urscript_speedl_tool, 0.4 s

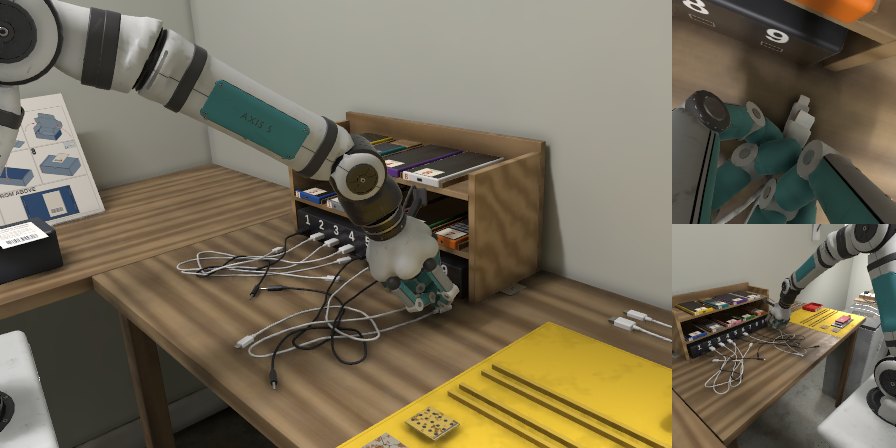R 104 442 857, 39 89 23, 13 20 -97, 14, tips 0 -15 132, -21 7 90, 9 13 131, 14 0 115, 10 -10 116. Base. Camera 459, -2 34 94, 100 7 0

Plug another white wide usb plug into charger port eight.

speedl(in_tool([0.012, 0.000, 0.032, 0.03, -0.02, -0.03]), a=5)
rq_move(254)
set_thumb([0.000, 0.000, 0.000])
set_index([0.000, 0.000, 0.000])
set_middle([0.000, 0.000, 0.000])
set_ring([0.000, 0.000, 0.000])
set_little([0.000, 0.000, 0.000])
set_base([0.000, 0.000, 0.000])
